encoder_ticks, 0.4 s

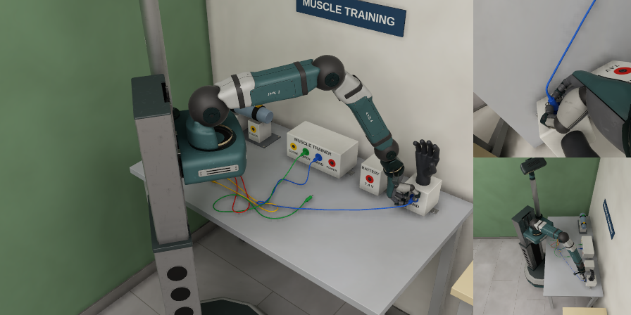R joints 1 75 76 7 -144, 708 -38 55, 75 -36 -55, -36 47 -80, 8, tips 18 31 106, 18 63 108, 7 45 63. Torso joints 799. Base. Camera -73 -1325 1228, 12 82 -56, 98 -19 -6
2055,2897,2917,2123,408,8,18,31,106,18,63,108,7,45,63,799,0,0,2048

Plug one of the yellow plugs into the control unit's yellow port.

2055,2885,2933,2119,410,11,17,29,106,18,66,108,7,44,73,800,0,0,2048
